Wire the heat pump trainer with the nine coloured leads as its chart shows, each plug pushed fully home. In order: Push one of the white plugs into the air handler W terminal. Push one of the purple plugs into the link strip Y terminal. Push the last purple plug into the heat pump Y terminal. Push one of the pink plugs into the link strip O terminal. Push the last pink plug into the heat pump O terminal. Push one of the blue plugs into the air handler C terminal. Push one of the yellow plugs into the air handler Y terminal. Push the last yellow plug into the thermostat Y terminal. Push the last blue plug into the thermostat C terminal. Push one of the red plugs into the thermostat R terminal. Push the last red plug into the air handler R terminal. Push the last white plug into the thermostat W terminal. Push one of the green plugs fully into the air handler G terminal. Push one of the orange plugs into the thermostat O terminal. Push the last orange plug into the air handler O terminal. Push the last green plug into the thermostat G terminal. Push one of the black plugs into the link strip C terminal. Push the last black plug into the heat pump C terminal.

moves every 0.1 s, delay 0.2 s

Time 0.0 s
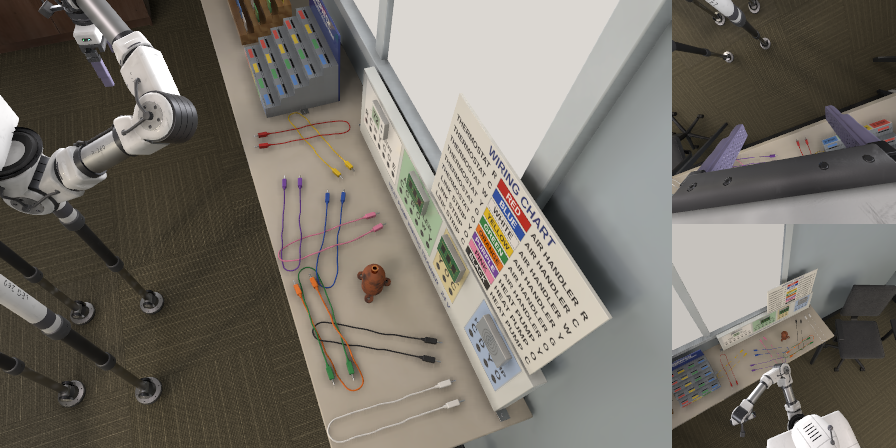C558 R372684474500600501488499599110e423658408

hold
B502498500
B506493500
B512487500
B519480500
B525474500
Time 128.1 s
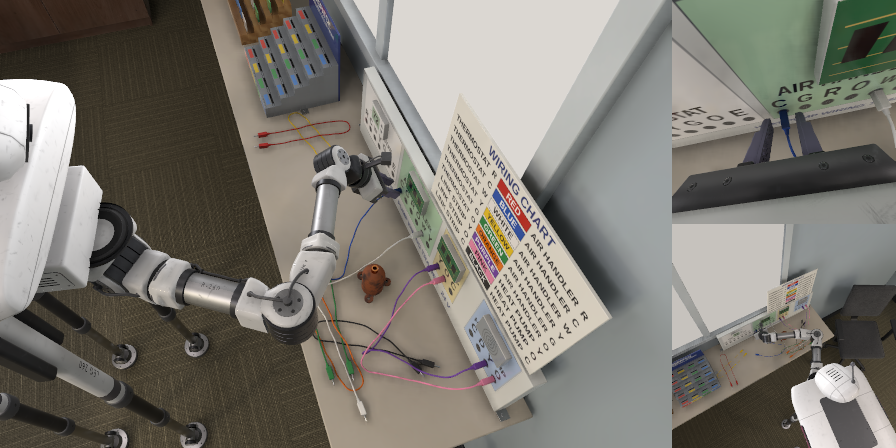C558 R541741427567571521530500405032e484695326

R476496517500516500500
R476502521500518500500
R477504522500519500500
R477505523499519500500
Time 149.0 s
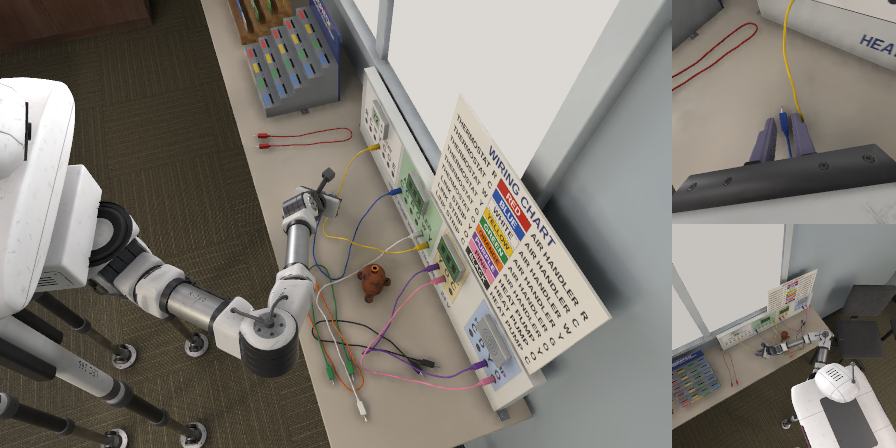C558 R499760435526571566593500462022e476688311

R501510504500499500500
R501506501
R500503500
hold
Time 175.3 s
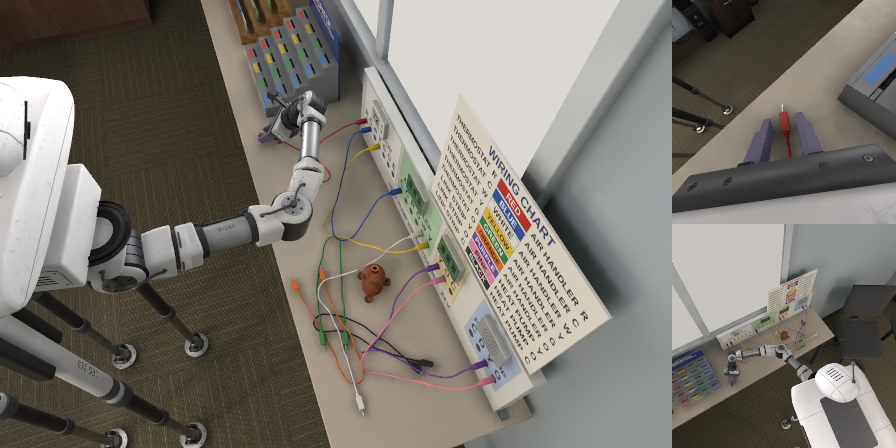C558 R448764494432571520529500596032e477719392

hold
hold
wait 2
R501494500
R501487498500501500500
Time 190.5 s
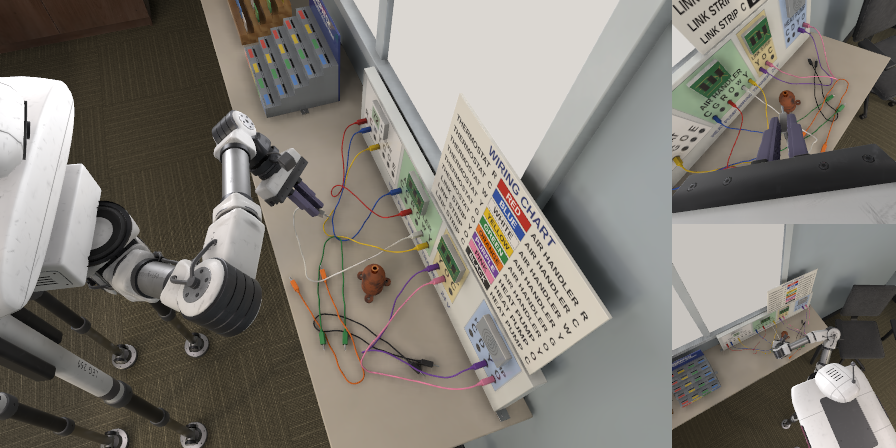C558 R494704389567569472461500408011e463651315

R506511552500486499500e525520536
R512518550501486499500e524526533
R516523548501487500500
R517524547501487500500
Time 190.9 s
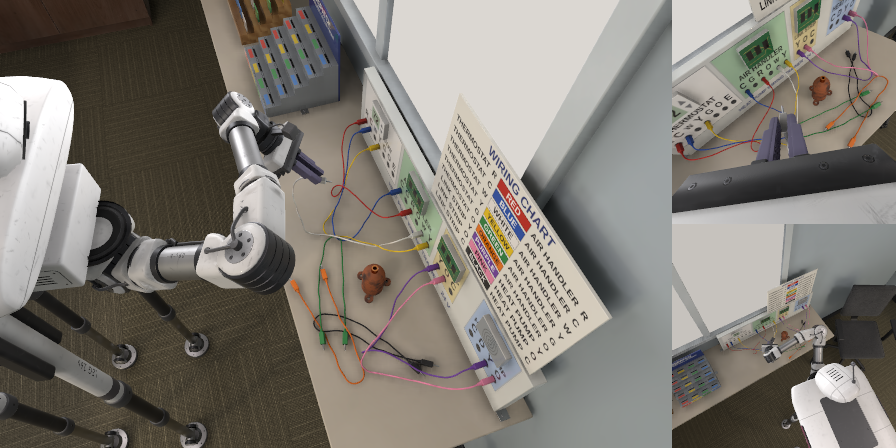C558 R495708413572568485480499402011e474655333

R517524547501487499500
R517524547500487499500
R518524547500486500500
R518524547501486500500
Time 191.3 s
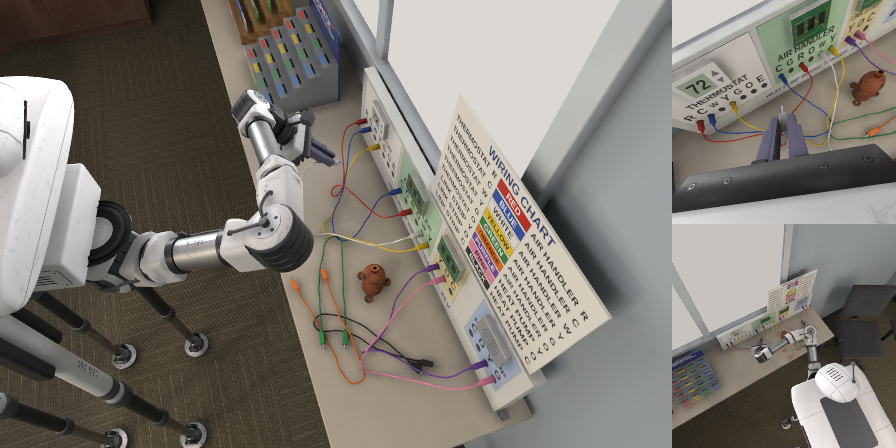C558 R503718433573568499498500400011e480663346

R518525547501487499500
R518525546501487499500
R517525544501487500500
R518525537501490500500
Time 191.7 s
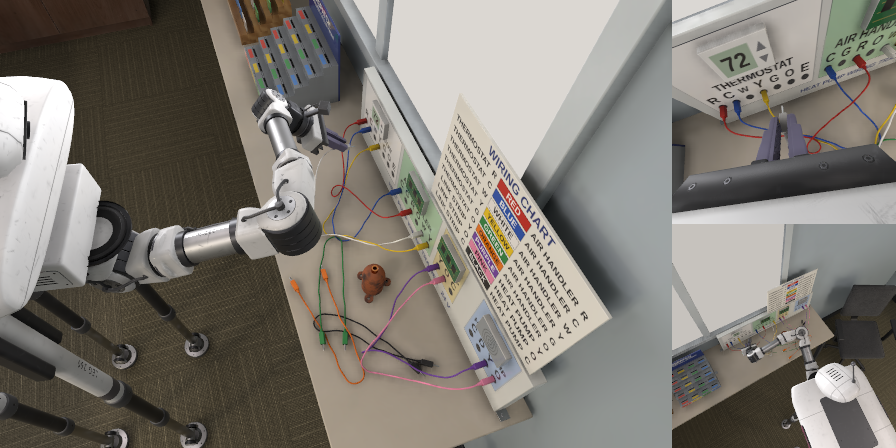C558 R510729454573567513518499402011e484671358

R518525529501492499500
R517522518
R515517509501498500500
R511510503
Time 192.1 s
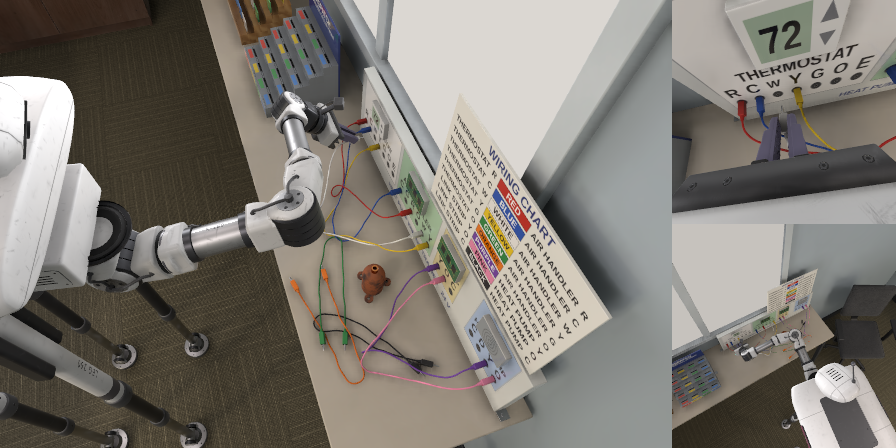C558 R517740469570567523531500405011e485680368

R507504501
R504501500
R502500500
hold
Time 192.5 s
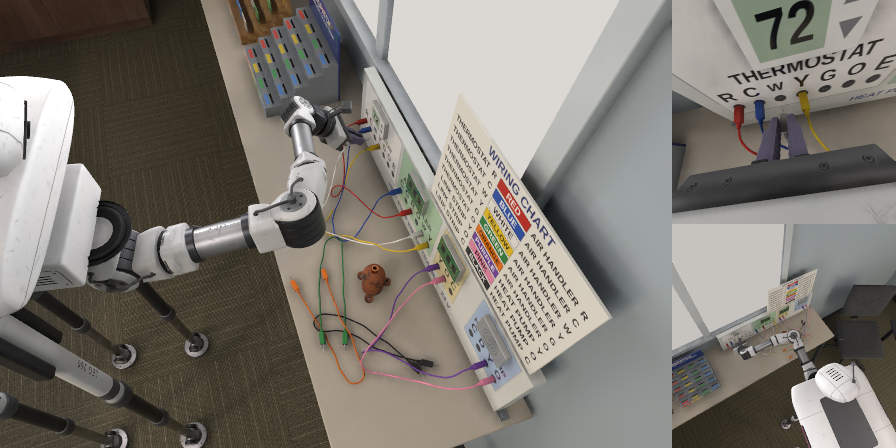C558 R521744471570567524532500405011e486684369

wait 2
R502500501500501500500
R504501502
R506501503500501500500
R508500503
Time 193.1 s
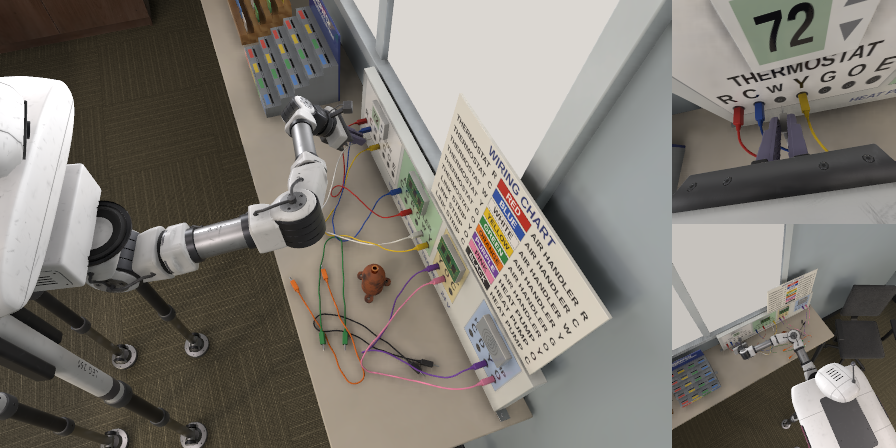C558 R522744471570567524532500405011e486684370

R509500503
R509500503
R512501503
R512501504
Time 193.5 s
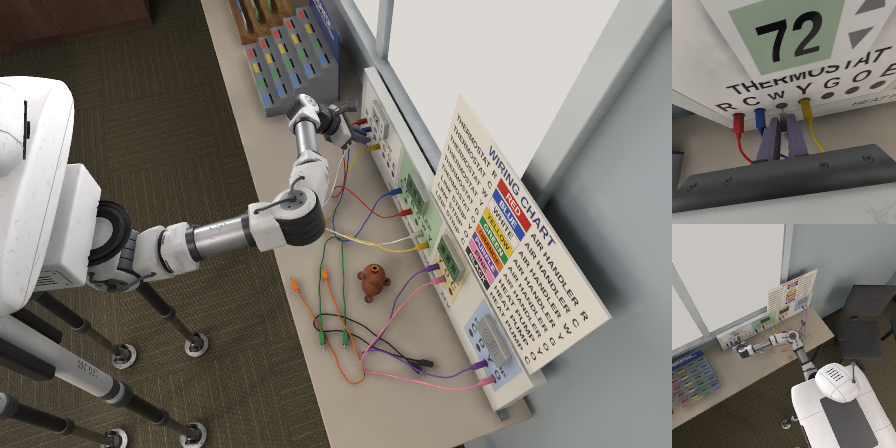C558 R525744473570567523531500405011e485685371

R511500504
R511501503
hold
R508501502
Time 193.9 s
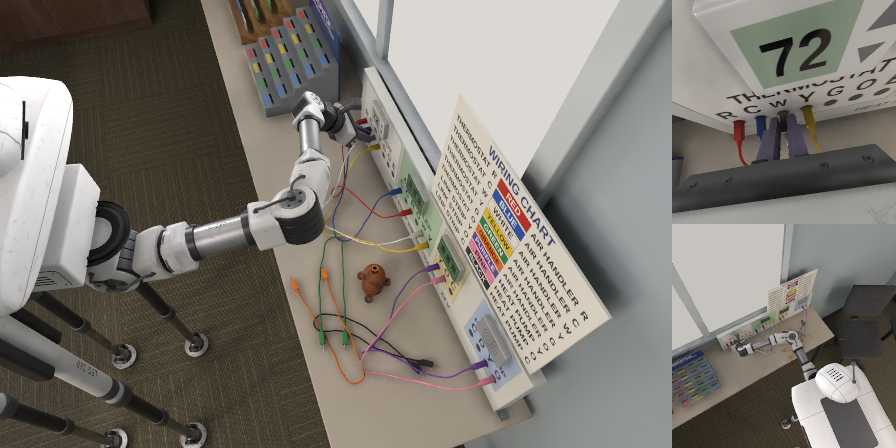C558 R527744473570568522531500405011e485686372

hold
hold
R505501501501500498517
R502501500
R501501500
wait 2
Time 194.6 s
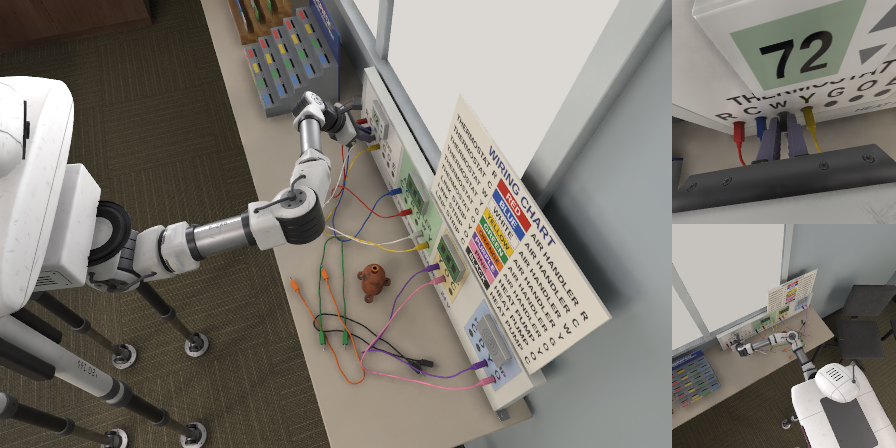C558 R527744473570568523531500405011e485686372

hold
hold
hold
R498493499500500500504e499493499
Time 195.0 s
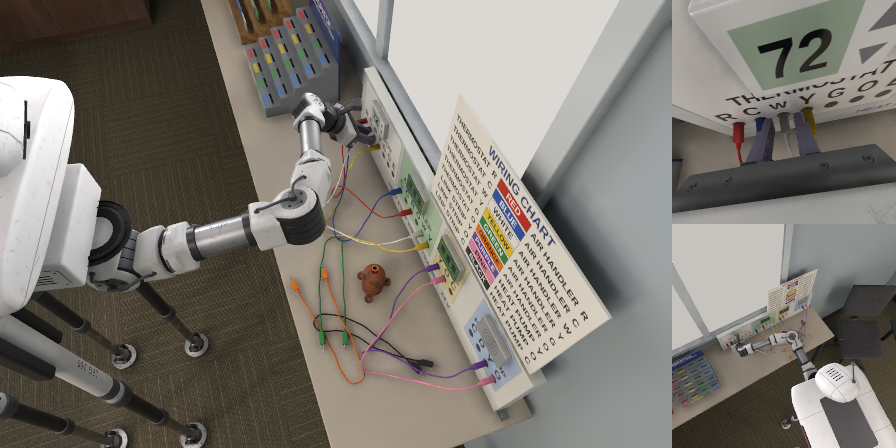C558 R528744473571567523531500405028e485686372

R494487496e499489497
R489481490500503500500e498484493
R485479482500506500500e498483491
R485483470500510500500
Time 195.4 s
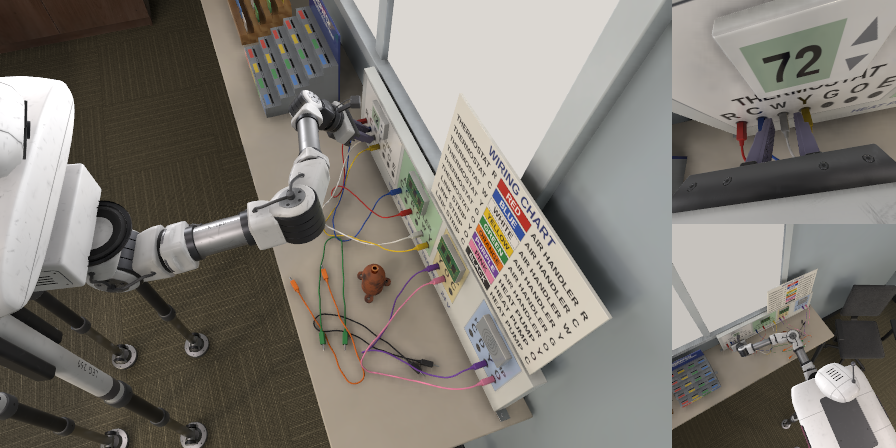C558 R527741473571567523531500405028e485683371

R486491459499514501500
R488498452499517501500
R490502450500518501500
R492504449500519501500
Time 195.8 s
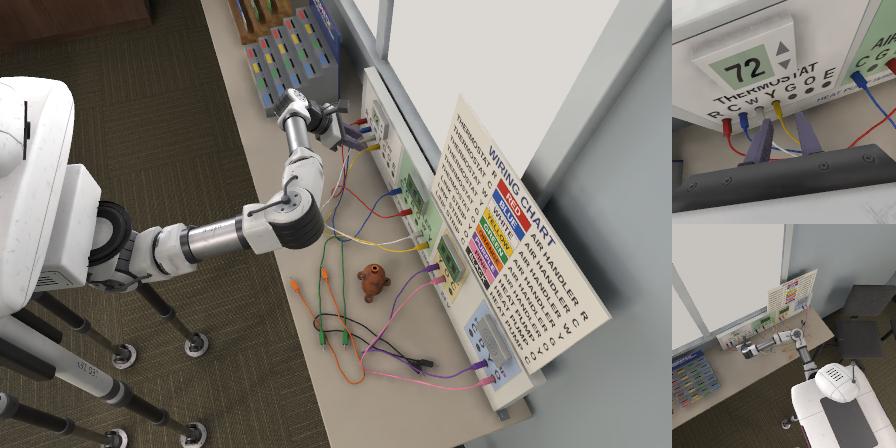C558 R519734458573567510514500401032e485677365

R491504449499519501500
R491504449499519500500
R491504449500519500500
R491504449500519501500
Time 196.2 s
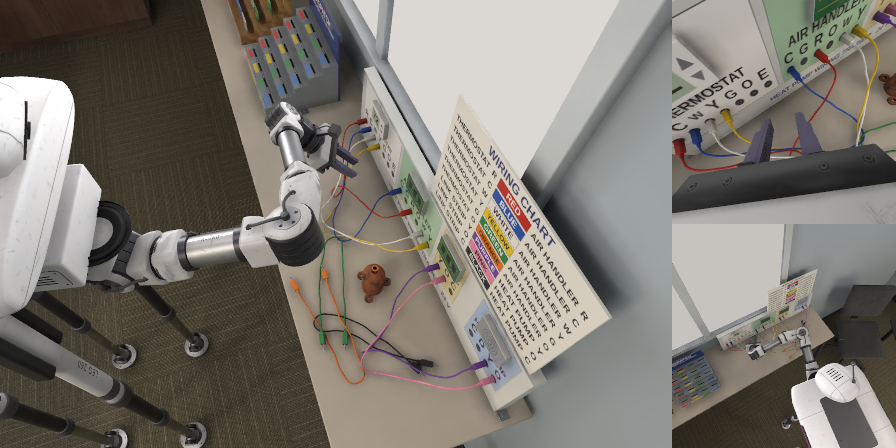C558 R516735439573568493490500400032e485676356

R490505449499519501500e497495479
R490505449499519501500e493484481
R490504449500519501500e492484479
R490504449500519501500e494495475
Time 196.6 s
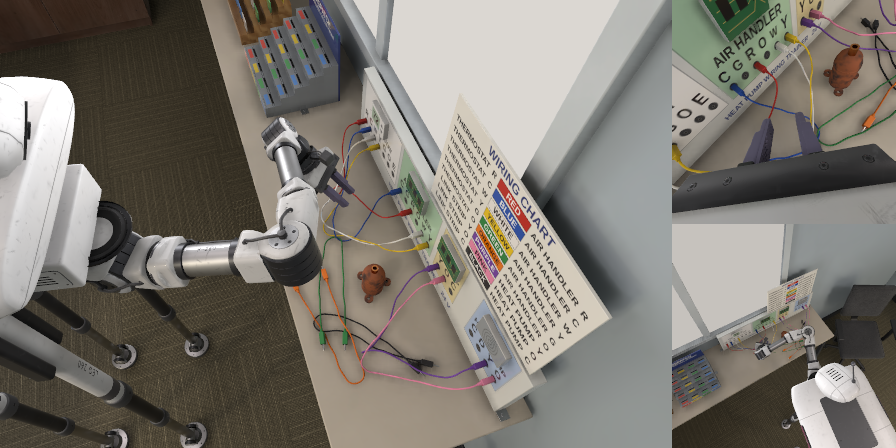C558 R511737414567568471460500408032e484675346

R490504449500519501500
R490505450500519501500
R490504450500519501500e488486476
R490504450500519501500e486483476
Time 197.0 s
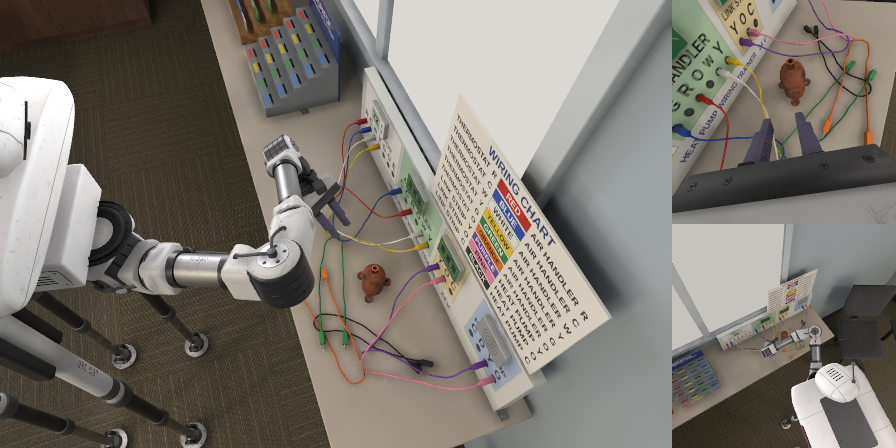C558 R507739392556569454436500423032e481671334

R490503450500519500500e486492472
R489505450500519501500
R490504450500519501500
R490504451500519500500
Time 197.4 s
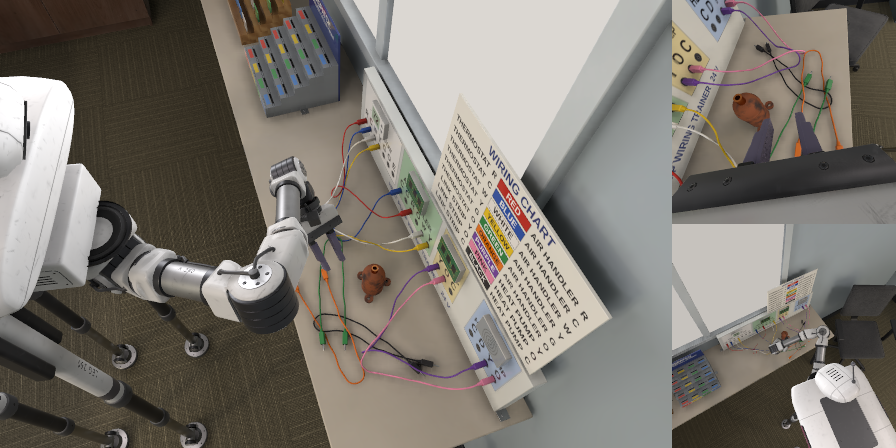C558 R503741370541570441417500444032e476667322

R489506452500518500500
R490512454501517500500
R491519458501516500500
R493526469500512501500
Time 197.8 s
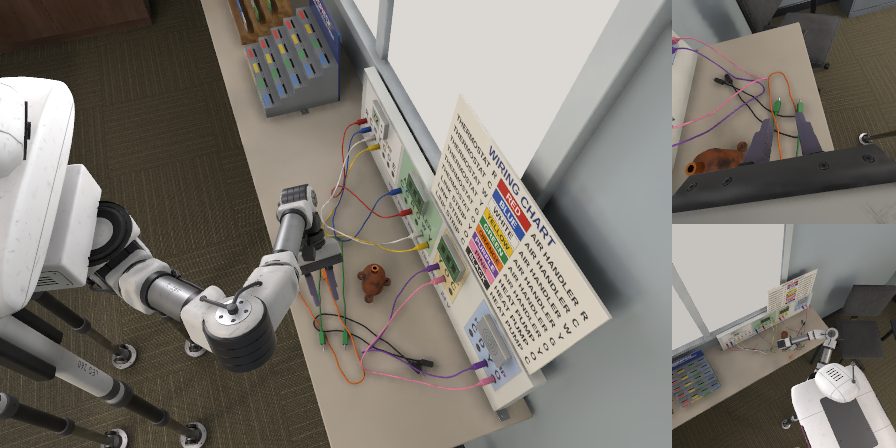C558 R498743348523570433405500469032e469667308

R496530481499507501500
R498528491500503500500
R500523497
R500514500
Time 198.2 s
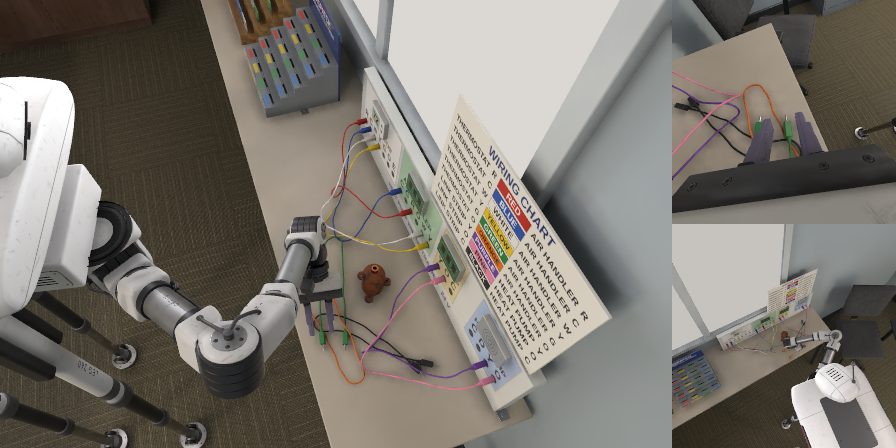C558 R496755336511571430401500484032e465673300

R500506501
hold
hold
R500500500
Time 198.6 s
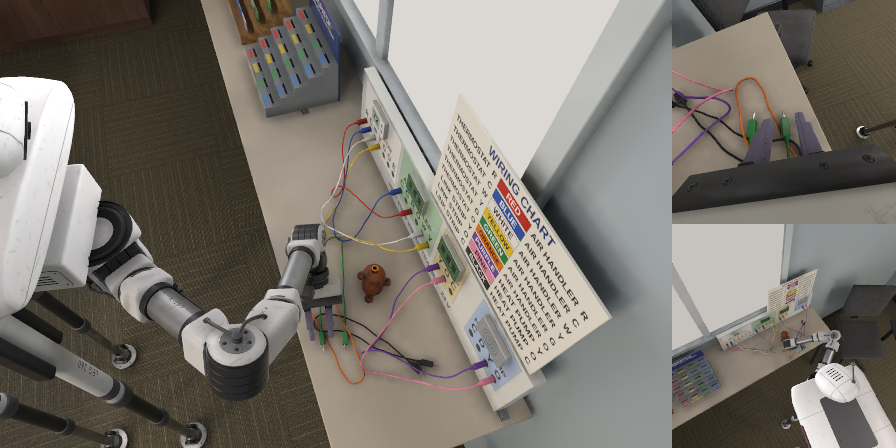C558 R495760336511571430401500484032e467677300

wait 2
R501503501501502500500
R501506503502503500500
R501505503501503500500
R500503501
hold
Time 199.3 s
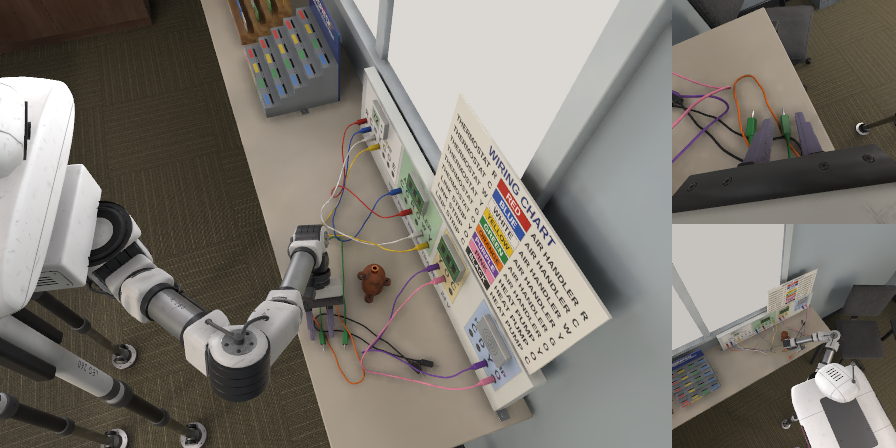C558 R496761337510572431401500486032e467678300

hold
hold
R500500500500500500468
hold
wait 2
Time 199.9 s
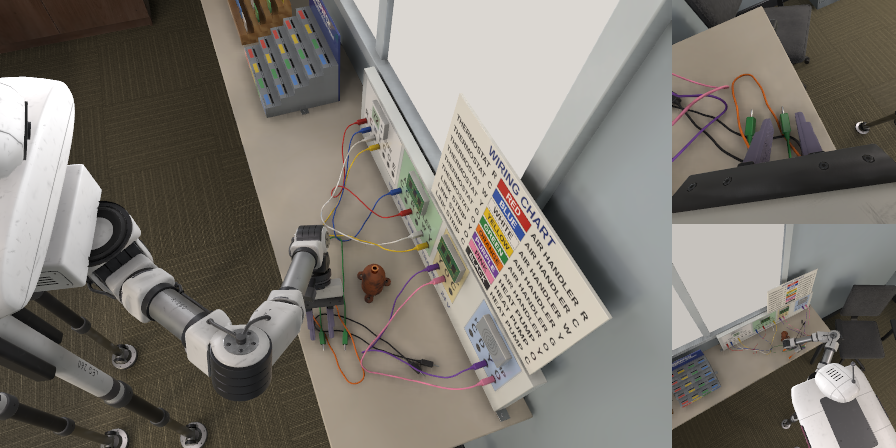C558 R496762337509572431401500488032e467679300

hold
hold
hold
hold
